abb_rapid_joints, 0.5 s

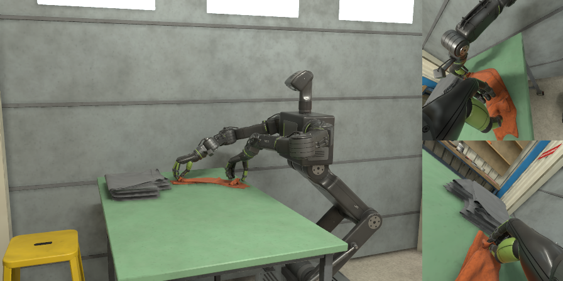R joints 75 22 -82 84 25 -66 71, 651 -54 845, 31 1 -95, 95 2 31, 0, tips 13 47 121, 22 56 126, 3 57 126, -12 49 122, -28 51 109. L joints 89 51 -95 130 62 -50 36, 391 66 861, 5 -5 -100, -60 80 -8, 43, tips 15 -19 124, 21 -77 126, 4 -77 126, -13 -76 122, -28 -77 109. Torso joints 317. Base. Camera 941 1824 1329, -23 -96 -16, -97 23 0
T_ROB_R: MoveAbsJ [75.0,22.2,-82.1,84.5,24.7,-66.2,71.3], vmax, fine, tool0;
T_ROB_R: g_MoveTo 0.0;
T_ROB_R: Set_thumb [13.0,47.5,121.0];
T_ROB_R: Set_index [21.6,55.5,125.7];
T_ROB_R: Set_middle [3.5,56.5,125.8];
T_ROB_R: Set_ring [-12.2,49.0,121.9];
T_ROB_R: Set_little [-27.6,50.9,109.4];
T_ROB_L: MoveAbsJ [89.4,50.6,-95.2,130.4,62.4,-50.4,36.1], vmax, fine, tool0;
T_ROB_L: g_MoveTo 43.1;
T_ROB_L: Set_thumb [15.4,-18.9,124.4];
T_ROB_L: Set_index [21.3,-76.8,125.5];
T_ROB_L: Set_middle [3.8,-77.2,125.5];
T_ROB_L: Set_ring [-12.6,-75.8,121.9];
T_ROB_L: Set_little [-27.8,-77.2,109.3];
Set_torso [317.5];
Set_base [0.0,0.0,0.0];

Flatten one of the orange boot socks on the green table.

T_ROB_R: MoveAbsJ [74.9,22.2,-82.1,84.5,24.7,-66.2,71.4], vmax, fine, tool0;
T_ROB_R: Set_thumb [19.5,72.7,106.5];
T_ROB_R: Set_index [19.6,35.6,116.6];
T_ROB_R: Set_middle [4.7,45.0,120.0];
T_ROB_R: Set_ring [-12.2,49.8,121.9];
T_ROB_R: Set_little [-27.5,50.9,109.4];
T_ROB_L: MoveAbsJ [88.8,47.9,-94.9,127.9,62.8,-49.0,34.4], vmax, fine, tool0;
T_ROB_L: g_MoveTo 23.7;
T_ROB_L: Set_thumb [14.9,-27.7,124.5];
T_ROB_L: Set_index [21.1,-65.2,125.4];
T_ROB_L: Set_middle [3.8,-65.8,125.4];
T_ROB_L: Set_ring [-12.6,-66.0,121.9];
T_ROB_L: Set_little [-27.9,-68.7,109.2];
